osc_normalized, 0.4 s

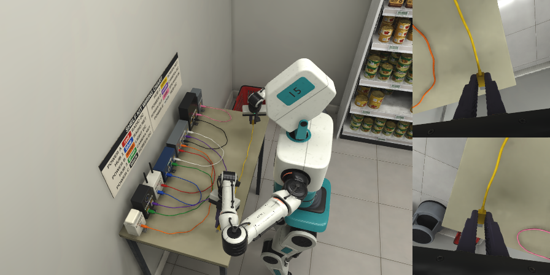R 335 -390 81, 9 -34 -93, 96 27 0, 14. L 332 316 82, 7 36 -93, -98 21 1, 14. Base. Camera 82 1013 1431, 26 -64 -72, -95 -31 -6

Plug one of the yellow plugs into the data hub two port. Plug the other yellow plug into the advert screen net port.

[0.386, -0.064, 0.100, -0.004, -0.007, 0.444, 1.00, 0.394, -0.122, 0.099, -0.008, -0.009, -0.363, 1.00, 0.000, 0.000, 0.000]
